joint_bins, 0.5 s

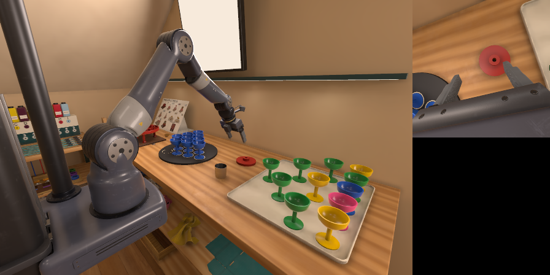R joints -7 48 74 -8 29 14, 685 59 142, 49 -1 -87, -2 -100 0, 87. Torso joints 581. Base. Camera -67 -523 445, 64 70 -30, 73 -68 -2

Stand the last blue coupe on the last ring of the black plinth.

168 128 127 136 138 116 203 128 128 128 128
